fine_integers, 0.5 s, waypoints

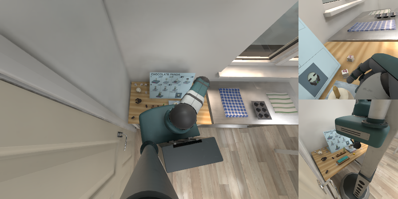R 249 -160 78, 77 -3 -64, -12 -99 -9, 41, tips 15 8 124, 16 85 126, 6 43 74. Base. Camera -5 163 1027, 36 -6 -93, -17 -98 0
24878,-15957,7785,-28074,2221,-13240,4126,1535,805,12441,1553,8546,12553,614,4316,7372,0,0,0

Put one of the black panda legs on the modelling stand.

24335,-15798,9431,-28140,2323,-13279,4057,1533,962,12442,1555,8407,12553,615,4391,7307,-3,0,2
